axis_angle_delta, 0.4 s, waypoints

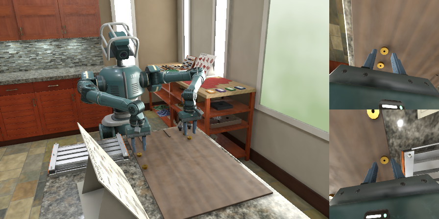R 596 -37 965, 0 0 -100, -1 -100 0, 38. L 526 262 967, 0 0 -100, -1 -100 0, 41. Base. Camera 1627 -255 1524, -89 31 -33, 34 94 -3

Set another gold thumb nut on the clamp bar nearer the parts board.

right position: -0.1 -0.1 -2.9
left position: -0.2 0.0 -2.8; rotation: -1.00 0.02 0.02 0.7
base: 0.0 0.0 0.0
